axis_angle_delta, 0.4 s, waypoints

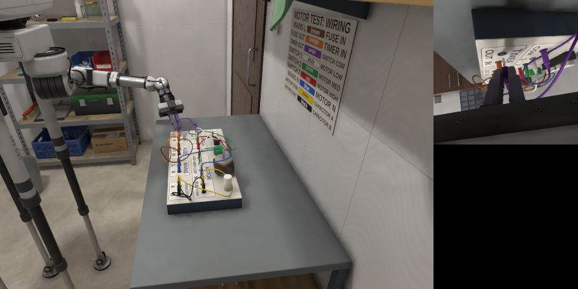R 641 148 86, 28 -72 -63, 93 36 0, 10. Base. Camera 691 -989 636, 10 86 -50, 99 -12 -1

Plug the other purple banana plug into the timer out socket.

position: 0.0 0.0 -1.6; gripper: 0.0
